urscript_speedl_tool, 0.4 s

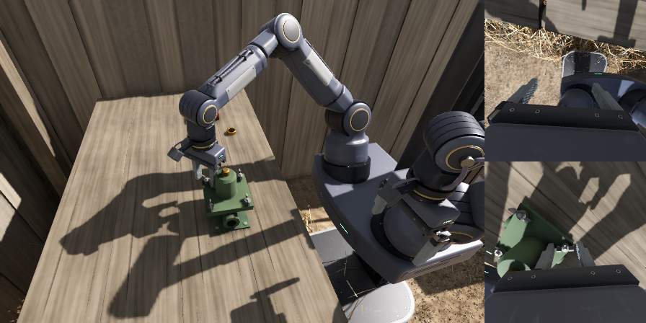R -98 555 556, -1 100 0, -84 0 54, 44. L 308 468 322, 0 100 0, -29 0 96, 110. Base. Camera 641, 0 66 75, 100 0 0

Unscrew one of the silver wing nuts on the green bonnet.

speedl(in_tool([0.007, 0.022, -0.002, 0.00, 0.00, 0.00]), a=5) # right
rq_move(154) # right
speedl(in_tool([0.000, 0.000, 0.000, 0.00, 0.00, 0.00]), a=5) # left
rq_move(0) # left
set_base([0.000, 0.000, 0.000])
